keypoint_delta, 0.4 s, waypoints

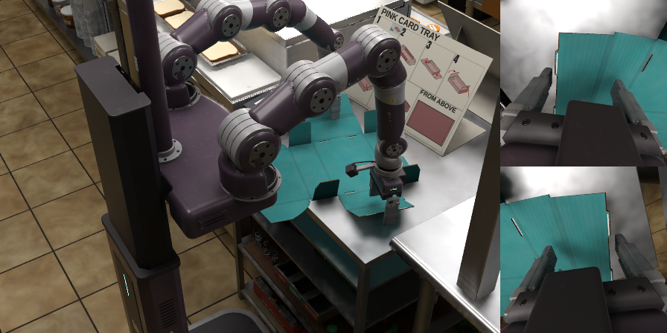R 286 1244 1318, -1 100 6, 21 6 -98, 94. L 191 1244 1762, 2 100 -7, 22 -7 -97, 94. Base. Camera 1287, -3 64 77, 100 4 0

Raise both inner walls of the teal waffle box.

R499509509498499503498502503 L501508494496499498502501499 B500500500
